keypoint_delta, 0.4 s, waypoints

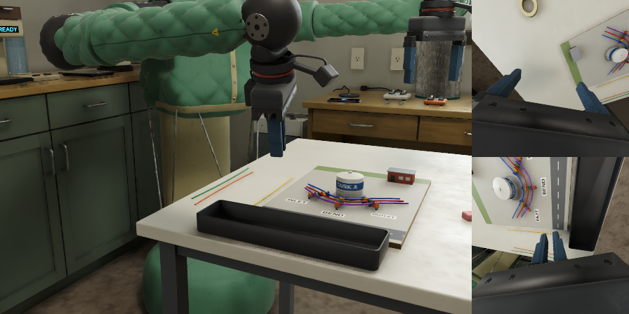R 67 178 743, 8 96 26, -30 28 -91, 11. L 413 88 987, 0 100 0, -93 0 -37, 110. Camera 1048, 0 25 97, 100 1 0

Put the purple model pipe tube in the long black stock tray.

R643569490473492523490497522 L501500500500501501500501501
